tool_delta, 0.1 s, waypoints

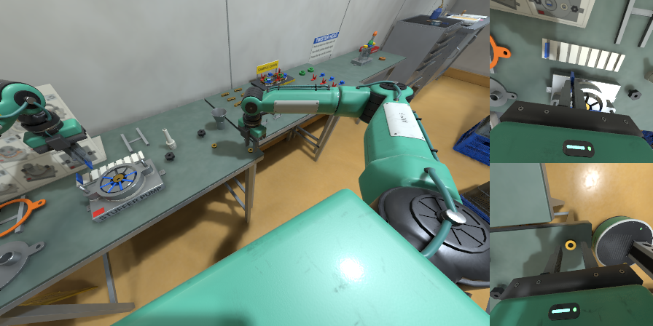R 27 491 503, 0 100 0, 67 0 -74, 38. L -523 398 351, 0 100 0, 80 0 60, 5. Base. Camera 522, 0 77 64, 100 0 0

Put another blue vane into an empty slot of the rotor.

R500499500500500501500 L462534500499500500495 B499501500
